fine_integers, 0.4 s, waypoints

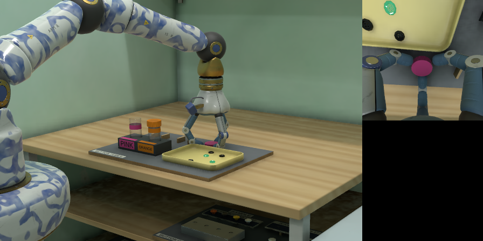R 649 7 11, -1 1 -100, 29 96 0, 38, tips 0 -27 133, 24 13 133, -24 14 133. Base. Camera -382 -1025 406, 65 72 -22, 74 -67 -3
64923,700,1073,-4577,-30996,-78,3841,0,-2661,13287,2355,1346,13307,-2426,1374,13255,0,0,0

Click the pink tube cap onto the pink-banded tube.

64909,682,894,-4571,-31000,-78,1663,0,-2185,13095,1465,876,12930,-1703,957,12970,-2,3,0
